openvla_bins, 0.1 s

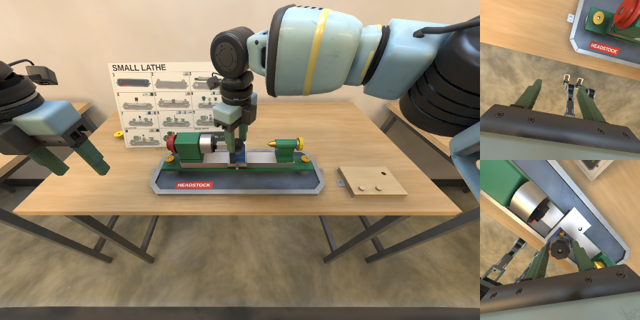R -8 -49 443, 0 69 72, 56 -60 57, 46. L -297 14 302, 0 68 73, 100 0 0, 69. Base. Head 0 46. Camera 440, 0 -69 -72

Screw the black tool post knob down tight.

128 128 128 128 97 96 106 128 128 128 128 128 128 159 128 128 128 128 128
